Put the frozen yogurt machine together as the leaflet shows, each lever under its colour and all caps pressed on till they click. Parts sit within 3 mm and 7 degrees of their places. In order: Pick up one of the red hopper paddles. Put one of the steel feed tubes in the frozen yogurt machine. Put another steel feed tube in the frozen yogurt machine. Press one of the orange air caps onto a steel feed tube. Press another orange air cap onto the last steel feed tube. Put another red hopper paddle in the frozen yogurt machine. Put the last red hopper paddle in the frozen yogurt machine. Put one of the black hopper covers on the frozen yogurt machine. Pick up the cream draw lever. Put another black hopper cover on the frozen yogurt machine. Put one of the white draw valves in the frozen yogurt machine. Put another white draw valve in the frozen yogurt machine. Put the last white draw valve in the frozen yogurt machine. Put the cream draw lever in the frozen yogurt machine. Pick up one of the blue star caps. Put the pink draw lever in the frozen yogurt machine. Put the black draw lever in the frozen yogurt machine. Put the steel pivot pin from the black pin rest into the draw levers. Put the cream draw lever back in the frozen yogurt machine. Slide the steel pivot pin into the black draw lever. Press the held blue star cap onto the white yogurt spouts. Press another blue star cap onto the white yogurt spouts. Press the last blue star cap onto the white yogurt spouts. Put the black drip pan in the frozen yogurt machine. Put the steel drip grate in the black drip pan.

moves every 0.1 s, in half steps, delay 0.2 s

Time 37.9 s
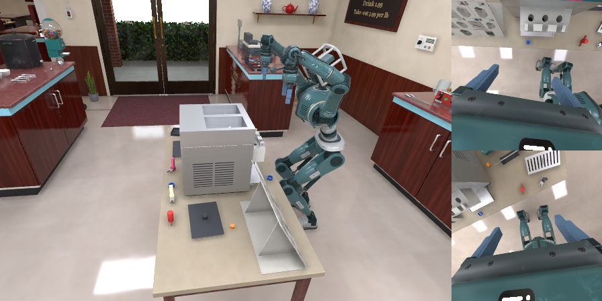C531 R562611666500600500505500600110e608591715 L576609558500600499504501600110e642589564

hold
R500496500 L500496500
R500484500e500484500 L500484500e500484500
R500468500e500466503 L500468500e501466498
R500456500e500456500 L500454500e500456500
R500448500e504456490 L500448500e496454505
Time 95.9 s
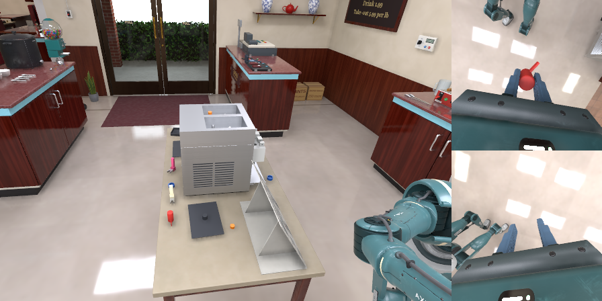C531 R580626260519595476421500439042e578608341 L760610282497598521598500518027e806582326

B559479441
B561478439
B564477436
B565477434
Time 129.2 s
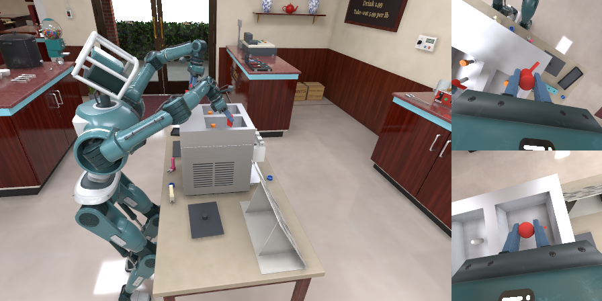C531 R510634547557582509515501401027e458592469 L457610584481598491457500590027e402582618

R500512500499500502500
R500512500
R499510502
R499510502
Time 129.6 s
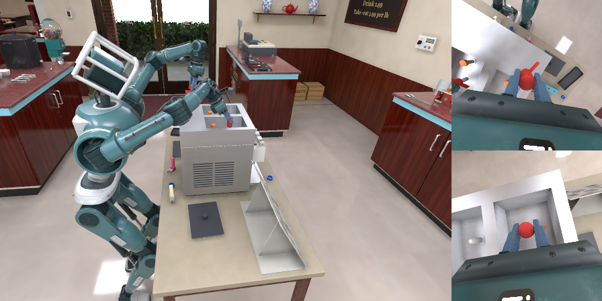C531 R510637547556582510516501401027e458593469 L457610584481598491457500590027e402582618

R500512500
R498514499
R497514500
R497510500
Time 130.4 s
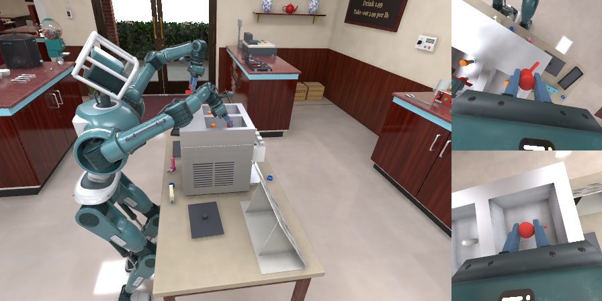C531 R510641547556582510516501401027e459595469 L457610584481598491457500591027e402582618

R497512500
R499512502500500500500
R499510502
R498510499
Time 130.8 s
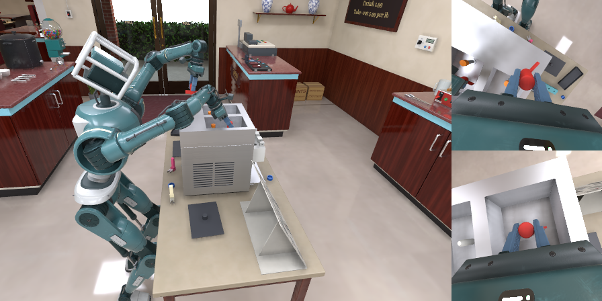C531 R510644547556582510516501401027e460596469 L457610584481598491457500590027e402582618

R498510499
R499508502
R499506502
hold
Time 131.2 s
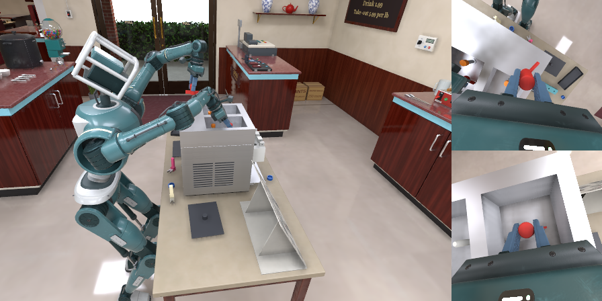C531 R510646547557582510516501401027e460597469 L457610584481598491457500590027e402582618

hold
R499502502
R499500502
hold
R499500502500500500514
R500500500500500500512
hold
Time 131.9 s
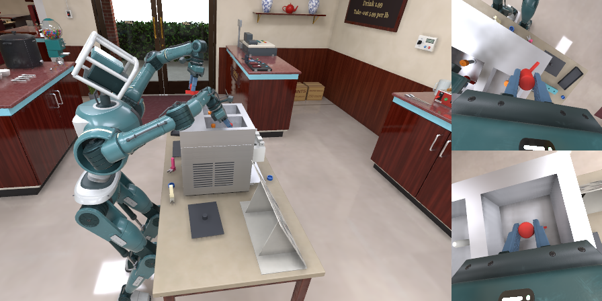C531 R510646547556582510516501401033e460597469 L457610584481598491457500590027e402582618

R501500498
R500496500 L503500500
R500482500 L511500499501492498500
R500466497 L524504500501482498500
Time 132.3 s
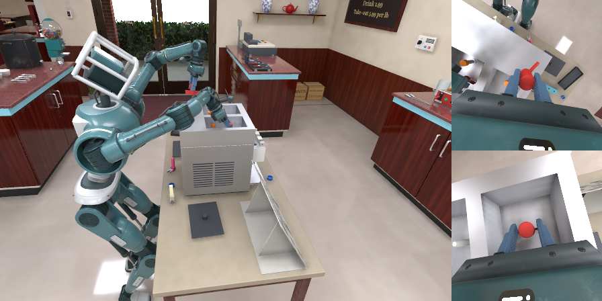C531 R510646547556582510515501401039e460597469 L457610584481598491457500590027e403582618

R496452486 L538512501504470498500
R492444467500500503500 L548518502505458497500
R484442433e498460432 L551522499505448497500e516492485
R476446405500502503500e497458405 L551526499505442497500e515492486
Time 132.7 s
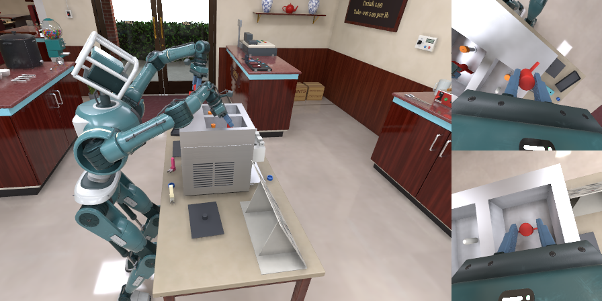C531 R509638545556582510516501401039e460595467 L463612585484598490442499582027e405581616

R471454387500504506500e495466390 L548524499505440494500e515496489
R469464380499504507500e490476386 L545524500504442495500e512500492
R468470378499504507500e483484385 L544524501501442496500e513498491
R468474375499504507500e476492387 L544524501500440497500e515508497
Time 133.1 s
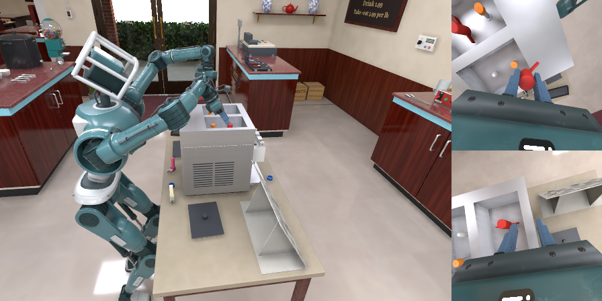C531 R503626521554584509514502401039e458585442 L475618584492599488411498545027e410580613

R467478373498506509500e471500390 L543526500500440497500e518516500
R467480373498506509500e464506392 L543526500498440496500
R468482375498504509500e458512395 L544526498497440497500e520518501
R467484373498504509500e452520400 L545526500496440499500
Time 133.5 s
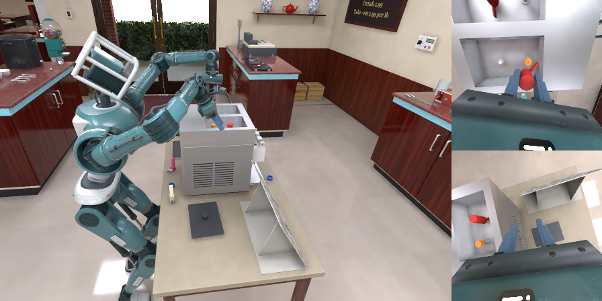C531 R497620493550587507510502401039e452585417 L485623585501599486400501501027e413582612

R467488373498504509500e448526405 L547530501494442498500e523522498
R467488373496504507500e442532411 L547528501494446498500e523522498
R467486376498504506500e439536418 L544526501493452499500
R467488379499504507500e439540426 L540524500494460500500
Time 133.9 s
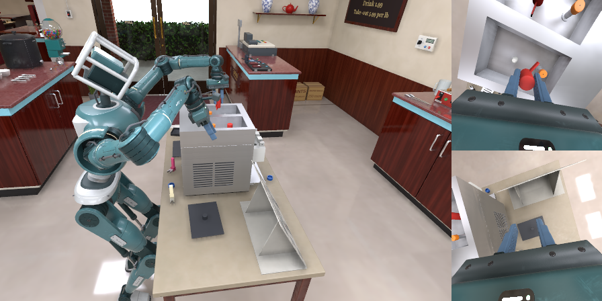C531 R490617466546589504508501400039e440591395 L495629584509598484409501458027e418587612

R472490391498504506500e445536442 L531518501496472499500
R479492411 L523512501498484499500
R484492439497502503500 L511508502500492500500
R490494462
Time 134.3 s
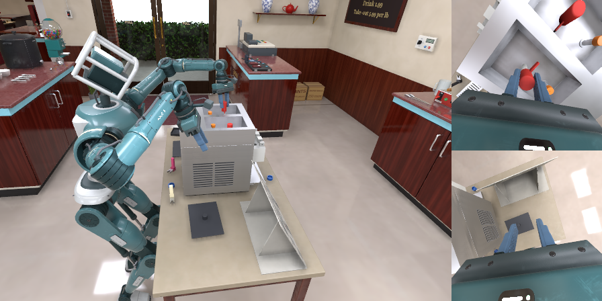C531 R484614443543590503505500400039e428599382 L502634584512598483421499439027e422588610

R497496482
R500498494
hold
hold
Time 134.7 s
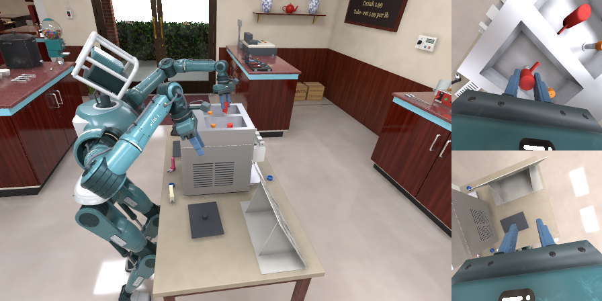C531 R483613437542591502505500400039e426601380 L503634585513598483422500438027e423588609

hold
L498500499
L500504497
L501508496
L502510494
L501510496498502499500
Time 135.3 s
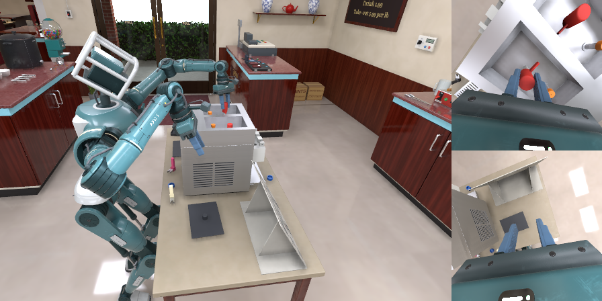C531 R483613437542591502505500400039e426601380 L503635584513598483422500438027e423589610

L500512497
L499512502
L500512500
L500512500
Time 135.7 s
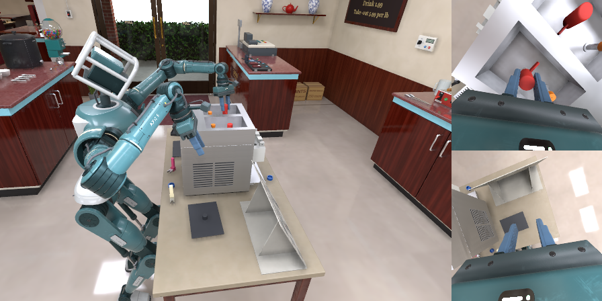C531 R483613437542591502505500400039e426601380 L503637583513598483421500439027e423590610

L500512500
L499510502
L499512502
L499512502
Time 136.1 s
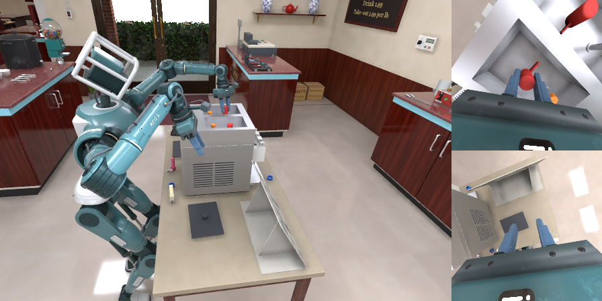C531 R483613437542591502505500400039e426601380 L503640583513598482421500439027e423591611

L499512502
L499512502
L499512502
L499512502
